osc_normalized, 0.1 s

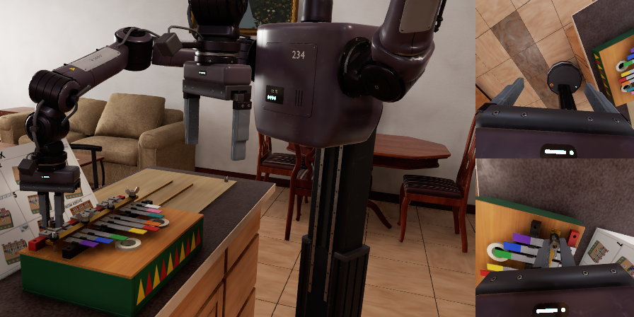R 605 -217 172, 0 0 -100, 79 -62 0, 17. L 478 187 410, 0 0 -100, 0 -100 0, 110. Base. Camera 867 714 548, -62 -75 -24, -78 63 5

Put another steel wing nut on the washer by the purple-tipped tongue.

[-0.001, 0.000, -0.027, 0.000, 0.000, 0.000, 1.00, 0.000, 0.000, 0.000, 0.000, 0.000, 0.000, -1.00, 0.000, 0.000, 0.000]
